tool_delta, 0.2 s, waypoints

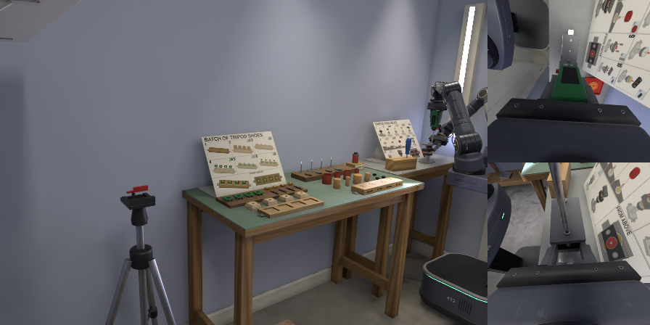R 1291 459 2450, -68 57 -47, -57 0 83, 39. L 1292 266 2451, 0 100 0, -58 0 82, 42. Base. Camera 548, 0 23 97, 100 -2 0

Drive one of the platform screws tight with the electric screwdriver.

R500501500501500499489 L500501508500501503488 B500500500
